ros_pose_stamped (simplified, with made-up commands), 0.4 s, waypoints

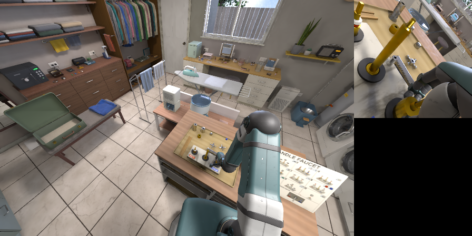R 479 33 76, 0 -3 -100, 100 9 0, 25, tips 11 26 123, 24 64 125, 7 67 125. Base. Camera 17 199 941, 66 22 -72, 32 -95 0
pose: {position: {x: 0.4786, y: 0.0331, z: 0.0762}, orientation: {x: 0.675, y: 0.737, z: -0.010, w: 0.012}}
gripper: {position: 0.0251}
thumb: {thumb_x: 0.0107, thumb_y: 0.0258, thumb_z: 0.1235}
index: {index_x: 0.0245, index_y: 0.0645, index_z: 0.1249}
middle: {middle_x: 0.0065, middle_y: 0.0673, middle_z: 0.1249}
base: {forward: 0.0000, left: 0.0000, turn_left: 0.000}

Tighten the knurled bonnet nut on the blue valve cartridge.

pose: {position: {x: 0.4787, y: 0.0306, z: 0.0764}, orientation: {x: 0.757, y: 0.651, z: 0.050, w: -0.041}}
gripper: {position: 0.0094}
thumb: {thumb_x: 0.0224, thumb_y: 0.0600, thumb_z: 0.1093}
index: {index_x: 0.0215, index_y: 0.0485, index_z: 0.1189}
middle: {middle_x: 0.0055, middle_y: 0.0483, middle_z: 0.1169}
